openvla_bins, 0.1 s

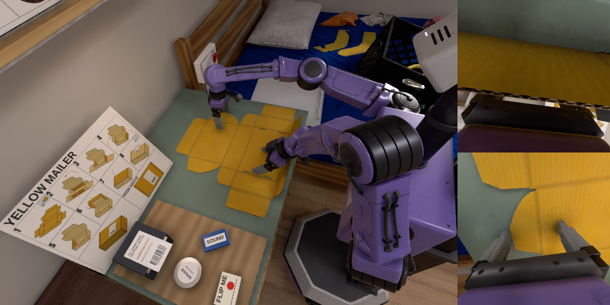R -24 -150 1037, 12 63 77, -29 76 -58, 94. L 120 28 879, -50 29 82, -41 76 -51, 90. Base. Camera 751, -10 -59 -80

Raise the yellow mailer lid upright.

128 127 127 129 124 131 255 128 128 128 128 128 128 244 128 128 128
